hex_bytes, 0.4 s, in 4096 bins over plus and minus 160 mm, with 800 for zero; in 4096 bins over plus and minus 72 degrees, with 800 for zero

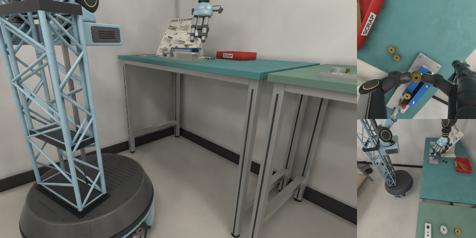R 133 -18 1236, 1 100 1, -37 1 -93, 20, tips 0 -23 158, 30 95 176, 0 20 159, -30 95 176. Base. Camera 951, 0 35 94, 100 -1 0

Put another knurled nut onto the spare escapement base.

6CC8B08DE7FF8017D3F86800800800800800800800800800800800800800800800
